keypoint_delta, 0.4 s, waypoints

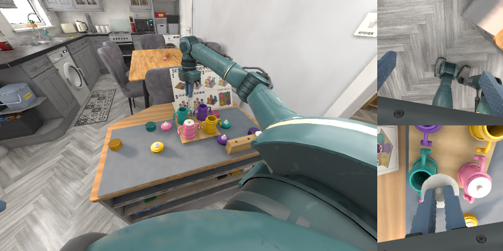R 3 297 580, 0 100 -1, 61 -1 -79, 12. L -460 313 49, 0 100 -1, 71 1 70, 110. Base. Head -38 41. Camera 512, 0 66 75, 100 0 0

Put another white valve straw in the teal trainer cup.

R463551524507499492493500511 L500500500 B500500500 E501500
